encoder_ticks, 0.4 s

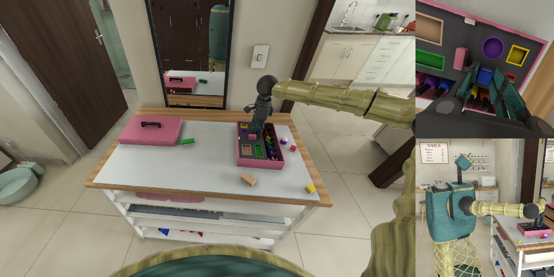R joints 102 57 74 102 96 84 -33, 748 -334 85, -1 0 -100, 97 -23 -1, 32. Torso joints 584. Base. Head -7 43. Camera 133 -11 618, 73 -9 -68, -12 -99 0
3209,2693,2895,3205,3138,3002,1670,32,584,0,0,2048,1970,2534

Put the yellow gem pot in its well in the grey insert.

3232,2700,2901,3212,3153,3023,1662,32,584,0,0,2048,1971,2534
